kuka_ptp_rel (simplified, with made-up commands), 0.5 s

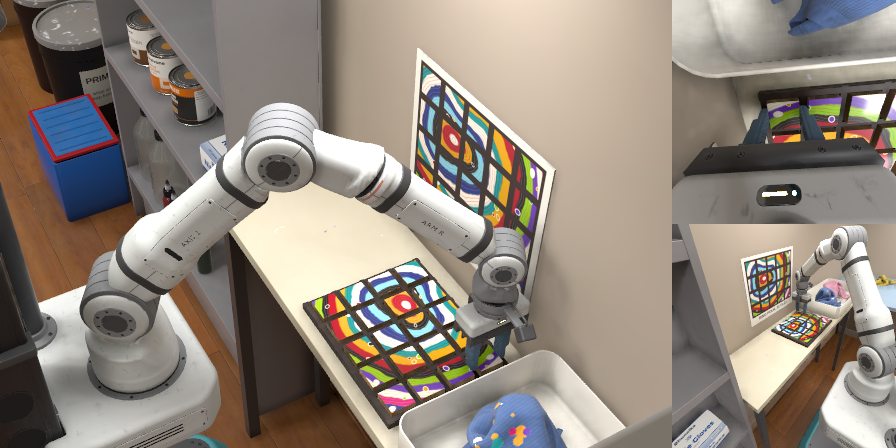R joints 33 36 92 -1 53 59, 547 -316 827, -1 0 -100, -100 2 1, 43. Torso joints 372. Camera -172 -1079 2057, 37 64 -68, 87 -50 0

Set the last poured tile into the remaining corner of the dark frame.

PTP_REL {A1 -0.05, A2 -3.02, A3 -1.66, A4 0.00, A5 4.68, A6 0.00}
GRIP(57.9)
